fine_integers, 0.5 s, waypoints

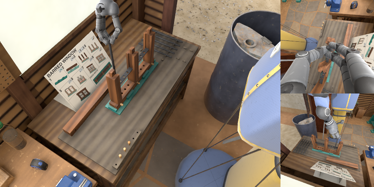R 802 -79 481, -27 47 -84, 96 10 -25, 0, tips 0 -10 175, 15 13 178, -15 1 174. Base. Camera 345 605 1239, 22 -51 -83, -91 -41 0
80222,-7904,48069,-17942,-18567,-2139,0,0,-961,17525,1517,1313,17836,-1517,68,17352,0,0,0

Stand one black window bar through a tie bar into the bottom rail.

76899,-6588,48469,-17695,-18742,-2088,0,0,768,16698,1517,-1270,16536,-1517,-796,16868,8,8,10
